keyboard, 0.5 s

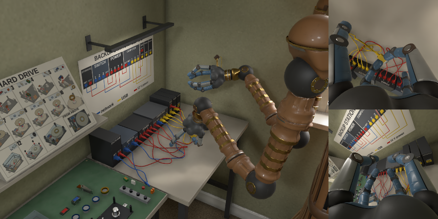R 147 706 1588, -95 22 20, 23 97 3, 42, tips 0 -31 179, 31 0 179, 0 31 179, -31 0 179. L 141 929 1365, -9 89 44, 37 44 -82, 10, tips 0 15 161, 115 0 177, 0 -15 161, -116 0 177. Base. Camera 1011, 0 49 87, 100 0 0

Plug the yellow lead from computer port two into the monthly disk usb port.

R> a10 f65 s58 k19 q6 j5 L> a28 r15 w8 i23 e19 j6 x10
